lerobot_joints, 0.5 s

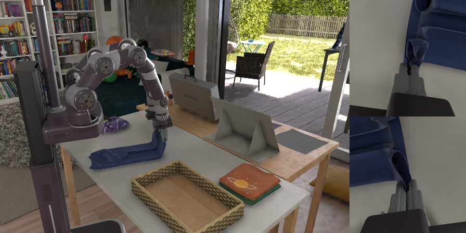R joints -18 39 31 87 -4 18 -69, 459 -68 909, 7 0 -100, 100 0 7, 5. L joints -17 47 15 98 -4 16 -69, 455 76 908, 6 0 -100, -100 0 -6, 4. Torso joints 803. Base. Camera 45 -1383 1602, 31 87 -38, 94 -34 0
{"right_j1.pos": -17.5, "right_j2.pos": 39.2, "right_j3.pos": 31.4, "right_j4.pos": 86.7, "right_j5.pos": -3.7, "right_j6.pos": 18.5, "right_j7.pos": -69.0, "right_grip.pos": 6, "left_j1.pos": -16.7, "left_j2.pos": 47.3, "left_j3.pos": 15.4, "left_j4.pos": 98.1, "left_j5.pos": -4.0, "left_j6.pos": 15.7, "left_j7.pos": -69.4, "left_grip.pos": 4, "t1.pos": 803.1, "forward.pos": 0.0, "left.pos": 0.0, "turn_left.pos": 0.0}

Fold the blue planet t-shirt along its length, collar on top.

{"right_j1.pos": -20.5, "right_j2.pos": 24.8, "right_j3.pos": 39.4, "right_j4.pos": 97.3, "right_j5.pos": -18.0, "right_j6.pos": 10.2, "right_j7.pos": -51.9, "right_grip.pos": 7, "left_j1.pos": -19.5, "left_j2.pos": 32.5, "left_j3.pos": 25.6, "left_j4.pos": 107.2, "left_j5.pos": -24.4, "left_j6.pos": 7.5, "left_j7.pos": -46.3, "left_grip.pos": 0, "t1.pos": 803.1, "forward.pos": 0.0, "left.pos": 0.0, "turn_left.pos": 0.0}
